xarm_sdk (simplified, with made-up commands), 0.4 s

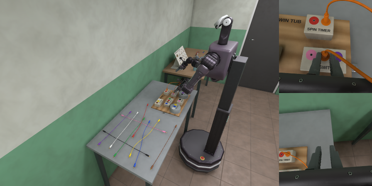R 534 -236 242, 65 9 -76, 14 -99 0, 19. L 446 -54 61, 61 9 -79, 13 -99 -1, 19. Base. Camera -205 1413 1095, 53 -64 -56, -79 -62 -4
right.set_servo_cartesian([534.1, -236.4, 241.8, -179.9, -40.9, 7.7])
right.set_gripper_position(145)
left.set_servo_cartesian([445.6, -53.9, 61.5, -179.5, -37.9, 7.3])
left.set_gripper_position(144)
base.move(0.0, 0.0, 0.0)

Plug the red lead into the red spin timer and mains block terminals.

right.set_servo_cartesian([535.0, -236.3, 241.4, -180.0, -40.8, 7.8])
left.set_servo_cartesian([424.1, -56.4, 104.3, -179.5, -37.9, 7.3])
base.move(0.0, 0.1, 0.0)
